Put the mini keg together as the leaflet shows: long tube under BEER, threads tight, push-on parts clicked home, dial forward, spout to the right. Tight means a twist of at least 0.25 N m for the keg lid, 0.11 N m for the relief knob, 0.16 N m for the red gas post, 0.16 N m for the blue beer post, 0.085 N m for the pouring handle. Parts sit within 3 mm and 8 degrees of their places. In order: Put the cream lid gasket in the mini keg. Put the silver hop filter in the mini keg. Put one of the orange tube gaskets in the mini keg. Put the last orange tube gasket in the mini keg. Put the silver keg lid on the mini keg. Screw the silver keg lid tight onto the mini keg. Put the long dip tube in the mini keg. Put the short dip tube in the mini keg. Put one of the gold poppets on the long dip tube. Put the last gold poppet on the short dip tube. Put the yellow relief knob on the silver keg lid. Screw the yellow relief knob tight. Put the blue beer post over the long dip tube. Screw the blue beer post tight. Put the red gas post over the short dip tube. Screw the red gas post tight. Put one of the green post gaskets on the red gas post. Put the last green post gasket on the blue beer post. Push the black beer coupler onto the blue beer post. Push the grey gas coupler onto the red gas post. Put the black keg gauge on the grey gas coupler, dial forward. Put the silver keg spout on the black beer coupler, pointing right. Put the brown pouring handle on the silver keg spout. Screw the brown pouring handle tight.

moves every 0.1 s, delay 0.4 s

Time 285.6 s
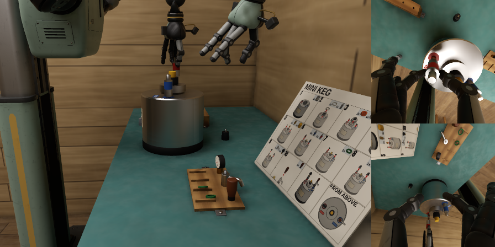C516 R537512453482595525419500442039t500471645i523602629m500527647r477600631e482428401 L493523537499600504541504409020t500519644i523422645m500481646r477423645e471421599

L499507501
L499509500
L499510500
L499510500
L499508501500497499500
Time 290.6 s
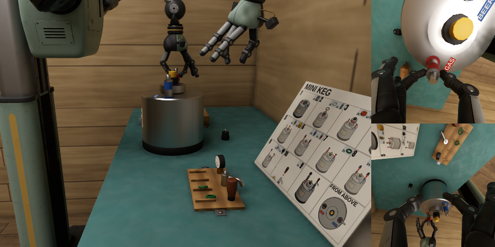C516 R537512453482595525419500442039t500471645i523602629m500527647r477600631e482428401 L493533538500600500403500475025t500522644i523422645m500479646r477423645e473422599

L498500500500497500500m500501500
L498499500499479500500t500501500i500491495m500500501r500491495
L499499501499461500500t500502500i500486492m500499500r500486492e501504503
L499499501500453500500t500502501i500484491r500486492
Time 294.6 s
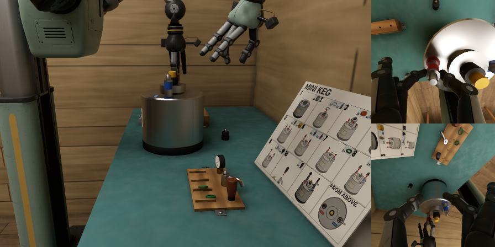C516 R537512453482595525419500442039t500471645i523602629m500527647r477600631e482428401 L493533538500600500460500408020t500520644i523417643m500482646r477419644e474425601

L501499500500546499500
L500498500500528500500
L500498500
Li500502501
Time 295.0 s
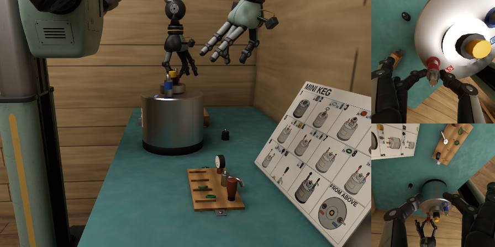C516 R537512453482595525419500442039t500471645i523602629m500527647r477600631e482428401 L493533538500600500412500452020t500520644i523419644m500482646r477422645e473423599

hold
Lt500481492i500501500m500527487
Lt500494498i500499500m500510497
Lt500501500m500500501
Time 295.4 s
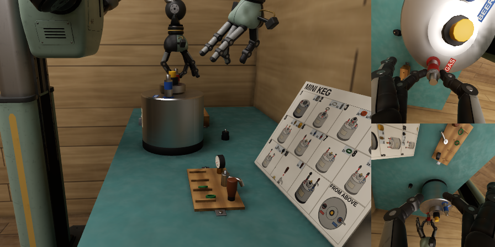C516 R537512453482595525419500442039t500471645i523602629m500527647r477600631e482428401 L493533538499600500403499475020t500520644i523421645m500482646r477422645e473422599

Lm500499500
hold
Lt500500499m500499499
Lt500502499m500497499
Lt500503500m500496500
Lt500503500m500497500
Lt500501500
L499500500500497500500i500491494m500498500r500488494
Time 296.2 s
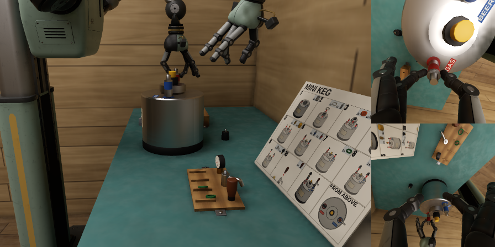C516 R537512453482595525419500442039t500471645i523602629m500527647r477600631e482428401 L493533538499600500403499475025t500523645i523420645m500480646r477422645e473422599

L499500501500480500500i500489493r500483491
L499499501500461500500t500501500i500483489r500484490e502503502
L498499501500453500500i500487491r500489492
L498500500500451500500i500489492m500499501r500492493
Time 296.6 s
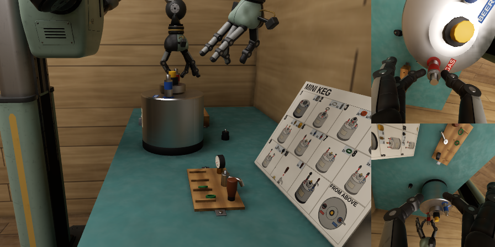C516 R537512453482595525419500442039t500471645i523602629m500527647r477600631e482428401 L493533537499600500404499473031t500525644i523419644m500477646r477419644e473422599

L498500500499450500500i500494494r500493494e502506503
L499499501500451500500i500496496
L498499501500451500500
L498500500500452500500
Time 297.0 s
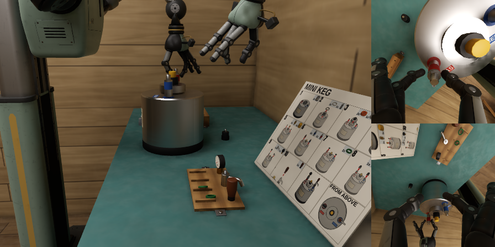C516 R537512453482595525419500442039t500471645i523602629m500527647r477600631e482428401 L493533538499600500441500419033t500526644i523402633m500476646r477402633e474425600

L499500500500451500500e502505502
L499499500500451500500i500499500
L498499500500451500500
L498499500500451500500e503506501
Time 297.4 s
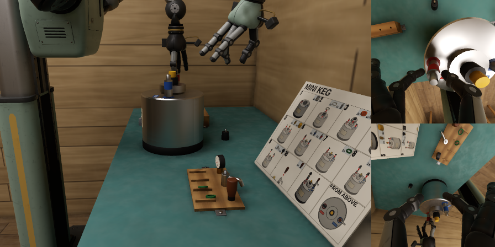C516 R537512453482595525419500442039t500471645i523602629m500527647r477600631e482428401 L493533538500600500502500400034t500526644i523398629m500475647r477398630e475427601

L499500500499451500500
L499500500500451500500
L498500500500451500500e502504500
L499499500500452500500t500499501m500503500
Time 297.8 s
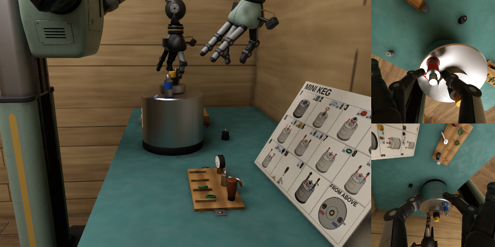C516 R537512453482595525419500442039t500471645i523602629m500527647r477600631e482428401 L493533538499600500570500428034t500526644i523397629m500475647r477398629e475429602

L499499500500451500500t500496501m500506500
L499499500500454500500e503505500
L499499500499472500500t500495500m500506500
Lt500494500m500506500
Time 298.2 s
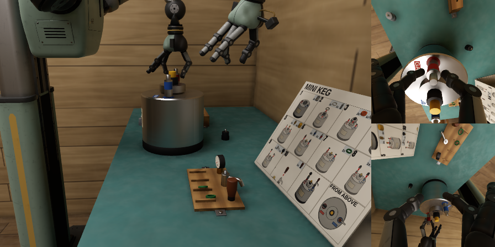C516 R537512453482595525419500442039t500471645i523602629m500527647r477600631e482428401 L493533537500600500600500495034t500526644i523397629m500475647r477398629e476431603

L499500500500499500500t500494500m500501500
L499500500500504500500t500496499m500506498
L499500500500521500500t500492497i500503502m500515494r500504503
L498500501500539500500t500486494i500506505m500523490r500506505e499495497
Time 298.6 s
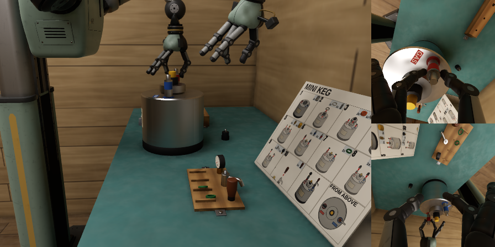C516 R537512453482595525419500442039t500471645i523602629m500527647r477600631e482428401 L493533537500600499589500546023t500522645i523397629m500481647r477398629e476433604

L498499501500547499500t500485494i500506505m500524490r500506505
L499499501501549499500t500485494i500506505m500524490r500506505
L499499501501549500500i500506505r500506505
L499499501500549500500i500507505r500507505e498495497
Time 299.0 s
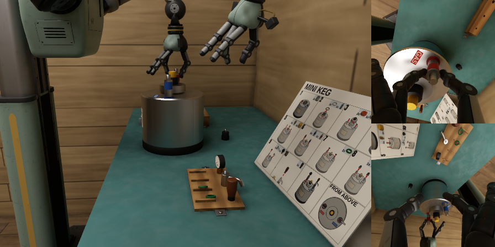C516 R537512453482595525419500442039t500471645i523602629m500527647r477600631e482428401 L493533537500600499597501526021t500520645i523399631m500482647r477400631e476432603

L499499501500549500500i500507505r500507504
L500499501500549499500r500507504
L500499501500548499500i500505503r500507504e499495498
L500499501500549499500i500503502r500507504
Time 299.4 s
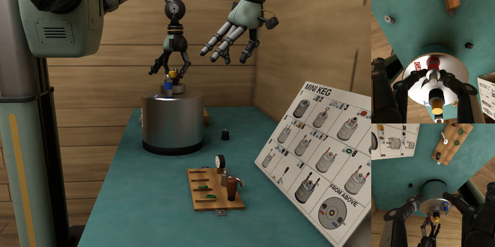C516 R537512453482595525419500442039t500471645i523602629m500527647r477600631e482428401 L493533537499600500584500445020t500520645i523407637m500482647r477408637e476429602

L500499501500549500500r500507504
L500499501500549500500i500502501e498494496
L500499500500549499500i500501500r500504501
L500499500500549499500
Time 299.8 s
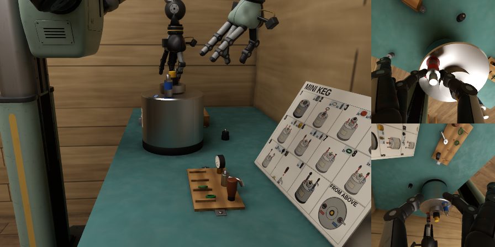C516 R537512453482595525419500442039t500471645i523602629m500527647r477600631e482428401 L493533538500600500534500406020t500520645i523413641m500482647r477415642e475427601

L501499500500548500500i500502501r500501500
L501499500500548500500i500504502e498494495
L500499500500549499500
L500499499500546499500
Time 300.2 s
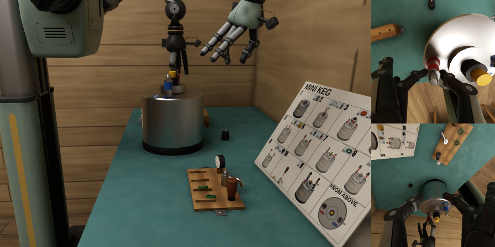C516 R537512453482595525419500442039t500471645i523602629m500527647r477600631e482428401 L493534538500600500451500413020t500520645i523415642m500482647r477422645e474425600

L500499499500528500500i500503501
hold
hold
Li500502501
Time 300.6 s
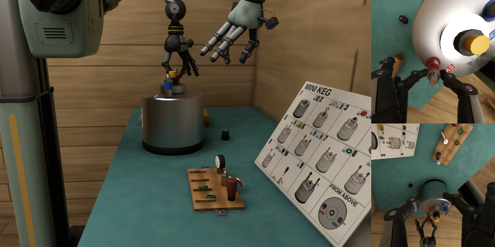C516 R537512453482595525419500442039t500471645i523602629m500527647r477600631e482428401 L493534538500600500409500459020t500521645i523418644m500483647r477422645e473422599

Lt500488496m500517493
Lt500496499i500501500m500506498
Lt500501500i500499499m500499500
hold
Lt500501500
Li500499500m500499500
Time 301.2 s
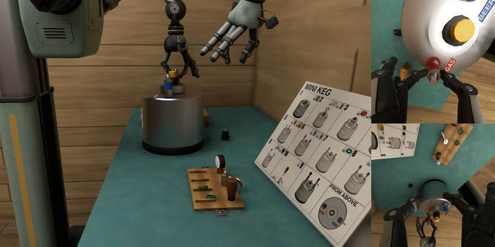C516 R537512453482595525419500442039t500471645i523602629m500527647r477600631e482428401 L493534538499600500403500475023t500522645i523422645m500482647r477422645e473422598

Lt500502500m500497500
Lt500505500i500492496m500494500r500492496
Lt500506499i500485491r500486493
Lt500503500i500484490r500486492
Lt500500499i500485490r500487491
Lt500499500r500488491
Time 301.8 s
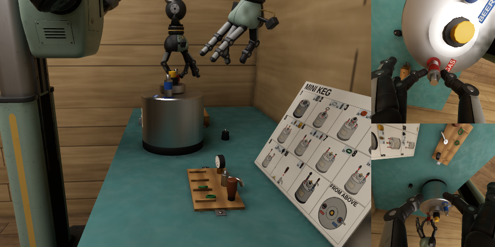C516 R537512453482595525419500442039t500471645i523602629m500527647r477600631e482428401 L493533537500600500403500475028t500525645i523419644m500479647r477421644e473422598

L499499501500497500500i500494495
L499499501500480500500t500499500r500494495
L498499501500461500500i500498498e502504502
L498500501500452500500i500496497
